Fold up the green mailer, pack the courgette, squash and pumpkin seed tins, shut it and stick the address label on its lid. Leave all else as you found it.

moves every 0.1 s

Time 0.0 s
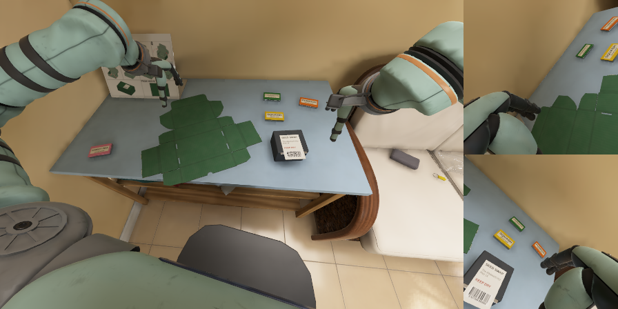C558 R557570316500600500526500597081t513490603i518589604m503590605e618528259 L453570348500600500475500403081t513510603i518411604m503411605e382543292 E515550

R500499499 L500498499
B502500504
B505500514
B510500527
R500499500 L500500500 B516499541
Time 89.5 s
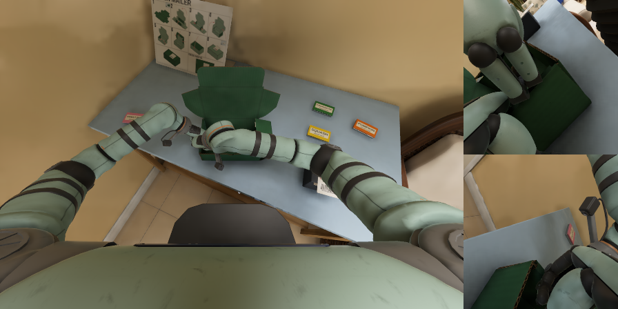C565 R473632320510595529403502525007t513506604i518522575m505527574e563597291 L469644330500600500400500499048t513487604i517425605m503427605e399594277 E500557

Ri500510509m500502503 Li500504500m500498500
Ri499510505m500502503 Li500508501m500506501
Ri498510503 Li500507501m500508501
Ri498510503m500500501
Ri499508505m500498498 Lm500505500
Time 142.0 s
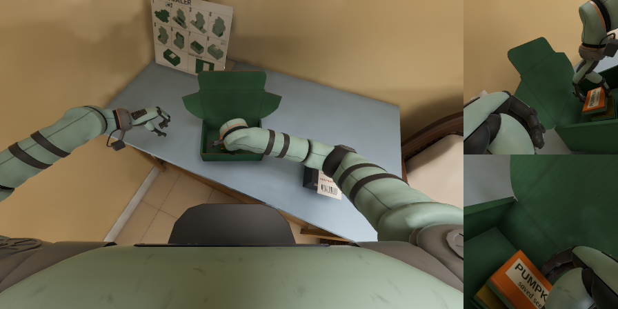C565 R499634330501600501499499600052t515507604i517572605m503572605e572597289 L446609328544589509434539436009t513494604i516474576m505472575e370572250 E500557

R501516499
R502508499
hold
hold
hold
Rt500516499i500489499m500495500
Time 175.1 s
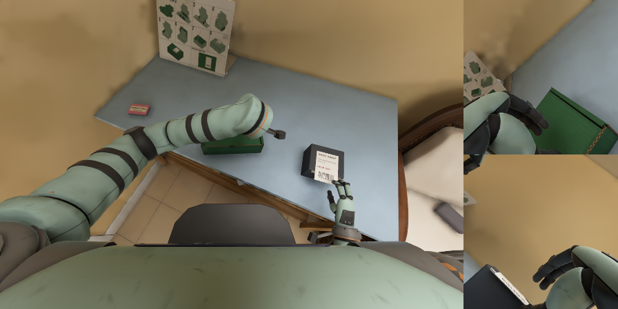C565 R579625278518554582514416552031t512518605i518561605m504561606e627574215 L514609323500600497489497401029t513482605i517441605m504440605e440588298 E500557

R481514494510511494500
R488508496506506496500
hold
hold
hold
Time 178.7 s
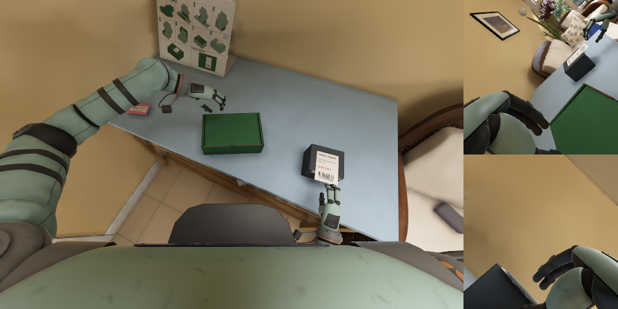C565 R575628277527547584513412545031t512518605i518561605m504561606e619587207 L482607344528596507404528497029t512482605i517441605m504440605e397574291 E500557

L459513499495500520500e493492499
L466509500496499516500e495494499
L474505500497500513500e497496500
L482502500498500509500e499496500
Re501500504 L491501500
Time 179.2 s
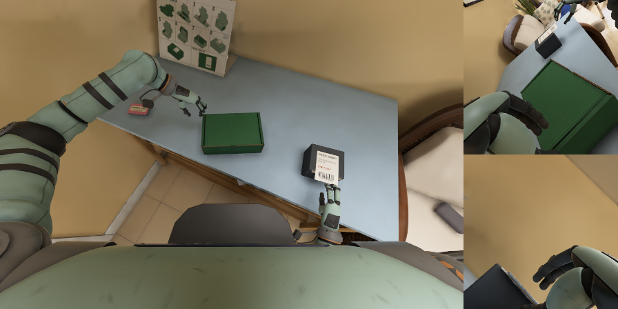C565 R575628277527547584513412545031t512518605i518561605m504561606e619587207 L464613344501600500400501496029t512482605i517441605m504440605e394571290 E500557

L497499499
L500499499500500501500
L500498499
hold
R501499501
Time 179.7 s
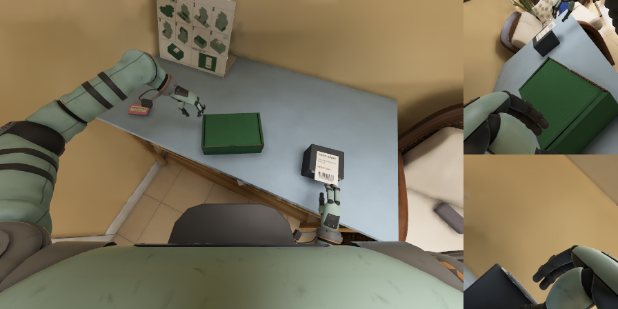C565 R575628277527547584513412545031t512518605i518561605m504561606e619587208 L463613344500600500400500495029t512482605i517441605m504440605e394571290 E500557

R502499507
R503498512
R504498514
R504499514
R504499514
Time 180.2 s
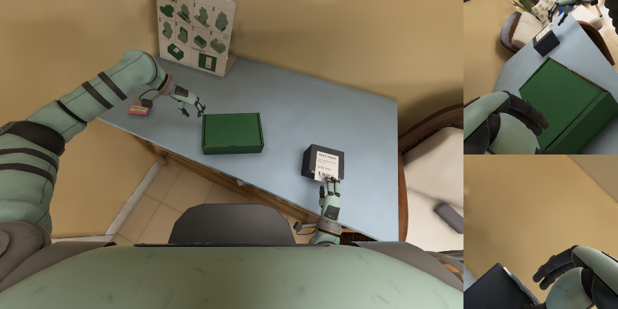C565 R577628283527547584513411545031t512518605i518561605m504561606e620588213 L463613344500600500400500495029t512482605i517441605m504440605e394571290 E500557

R504498511
R502498505
hold
hold
Rt501506500i500495500m500495500
Rt501507500i500494500m500494500
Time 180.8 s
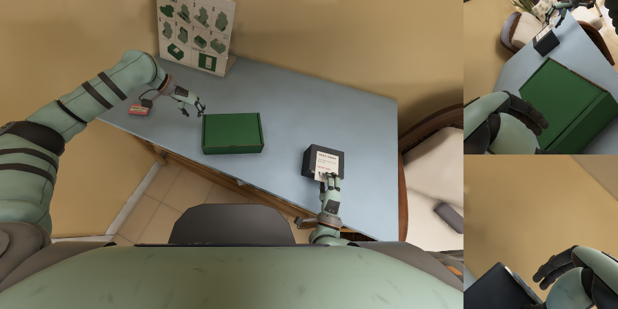C565 R578628286527547584513412545029t512519605i518560606m504560606e621587215 L463613344500600500400500495029t512482605i517441605m504440605e394571290 E500557

Ri500494500m500494500
Rt500505500i500494500m500494500
Rt500505500i500494500m500494500
Rt500505500i500494500m500494500
Rt500505500i500494500m500494500
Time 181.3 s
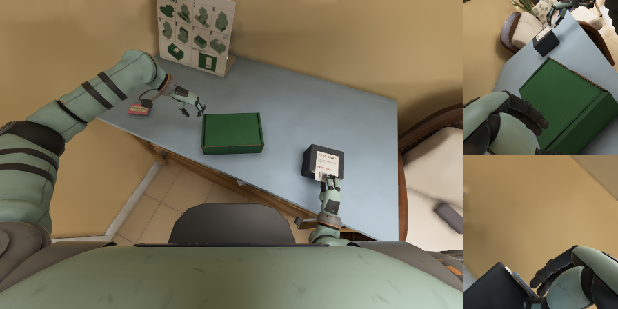C565 R578628286527547584513412545010t513528605i518550606m504550606e621587215 L463613344500600500400500495029t512482605i517441605m504440605e394571290 E500557

Rt500505500i500494500m500494500
Rt500506499i500493499m500494499
Rt500506499m500495499
R500497499t500503499i500497499m500498499
R500491500t500507498i499495498m500497498
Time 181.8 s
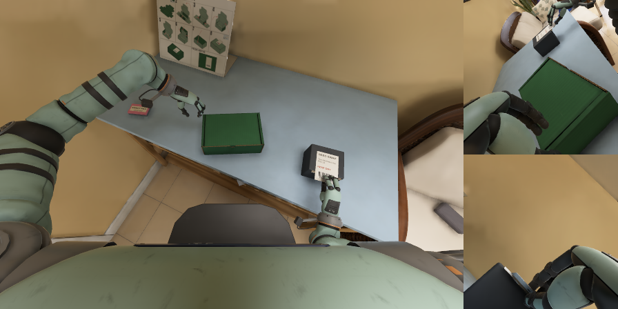C565 R578627286527547584513411545001t513532605i518545606m503545606e621587215 L463613344500600500400500495029t512482605i517441605m504440605e394571290 E500557

R500485501t501510496i499492497m500495497
R500480502t501510496
R500475502502500500500t501510496i499493497
R500472502504500499500e506490503
R501470503506500498500e506490504
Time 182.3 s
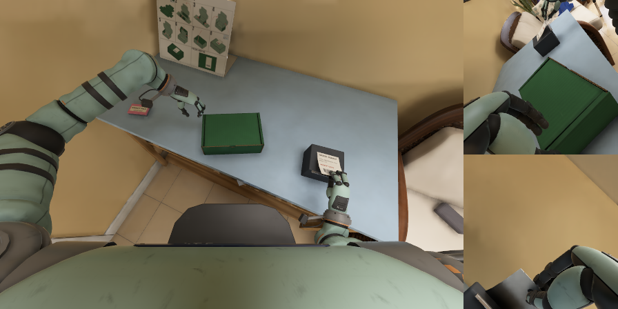C565 R579616288527545585513411543000t513535604i517543605m503544605e624582216 L463613344500600500400500495029t512482605i517441605m504440605e394571290 E500557

R502469507507500498500t501509497
R502470513508500498500
R501470521508499497500
R497475528506498498500
R490484533503496499500
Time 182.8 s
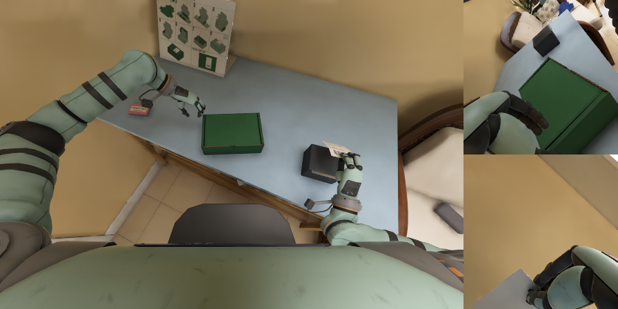C565 R579601298527533590509406532000t513535604i517543605m503544605e627579222 L463613344500600500400500495029t512482605i517441605m504440605e394571290 E500557

R483490538500494500500
R480494539498494501500e497509538
R477496539497494501500
R473498538497493501500
R469498536497493501500
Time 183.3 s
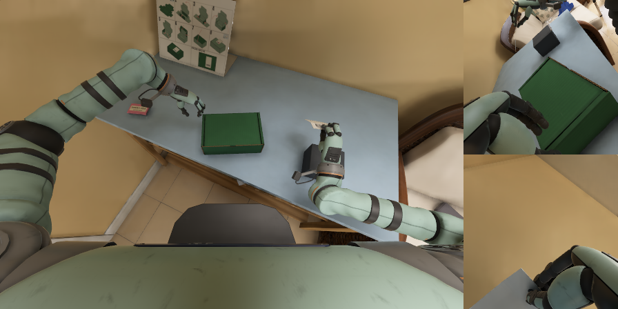C565 R567598319517535592506406535000t513535604i517543605m503544605e624584240 L463612344500600500400500495029t512482605i517441605m504440605e394571290 E500557

R464499531497493500500
R459501524498494500500
R457504517498495501500
R456505511499495500500e471522523
R457505506499495500500e471520520
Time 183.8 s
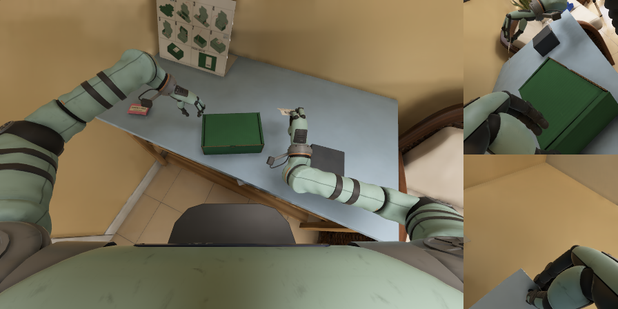C565 R545599332508538592503407538000t513535604i517543605m503544605e611597255 L463613344500600500400500495029t512482605i517441605m504440605e394571289 E500557

R459505503499496500500e471519516
R460505501499496500500
R462505500499496500500
R465505500499496501500
R468505500499496500500
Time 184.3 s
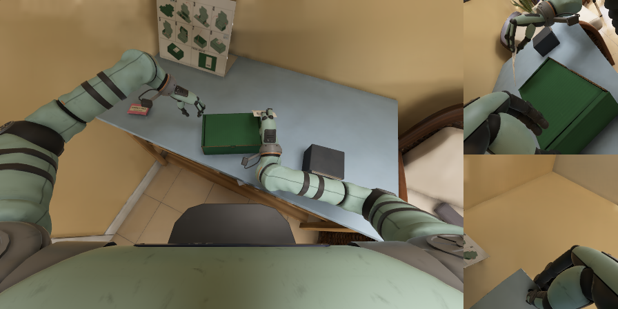C565 R524603334502539592501408539000t513535604i517543605m503544605e594607262 L464613344500600500400500495029t512482605i517441605m504440605e394571290 E500557

R469504500499497500500
R471503501499497500500
R474503501499497500500e480503511
R476503501499497500500
R477502501
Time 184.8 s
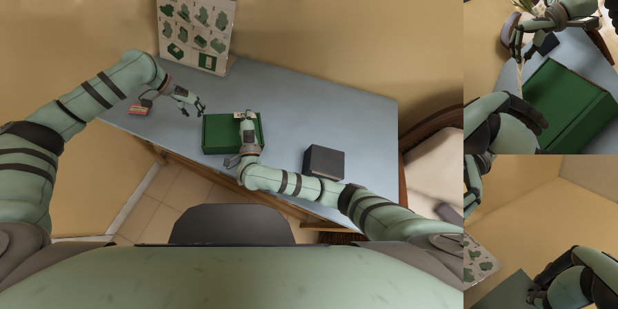C565 R508606335498540592498408540000t513535604i517543605m503544605e582611266 L464613344500600500400500495029t512482605i517441605m504440605e394571290 E500557

R482501501500498500500
R491500500
hold
Rt500509497i500493497
hold
